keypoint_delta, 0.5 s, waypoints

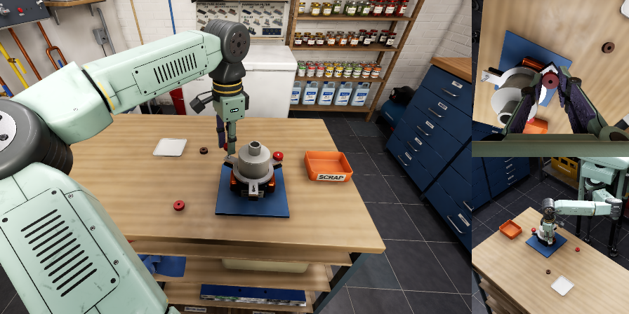R -19 341 453, 0 100 0, -37 0 93, 25. Base. Camera 474, 0 65 76, 100 0 0

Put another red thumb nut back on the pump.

R499504499501501512501500493 B501500500
